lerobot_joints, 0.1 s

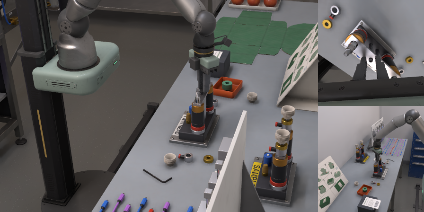R joints 5 34 -12 97 8 50 -69, 564 -128 164, 0 0 -100, 75 -66 0, 19. Torso joints 529. Base. Camera 940 -1644 999, -29 82 -50, 95 31 -4
{"j1.pos": 4.9, "j2.pos": 34.2, "j3.pos": -11.8, "j4.pos": 97.1, "j5.pos": 8.4, "j6.pos": 49.6, "j7.pos": -68.6, "grip.pos": 17, "t1.pos": 528.6, "forward.pos": 0.0, "left.pos": 0.0, "turn_left.pos": 0.0}

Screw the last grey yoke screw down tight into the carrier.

{"j1.pos": 9.2, "j2.pos": 33.7, "j3.pos": -6.0, "j4.pos": 97.3, "j5.pos": 4.1, "j6.pos": 49.2, "j7.pos": -94.4, "grip.pos": 17, "t1.pos": 528.6, "forward.pos": 0.0, "left.pos": 0.2, "turn_left.pos": 0.0}
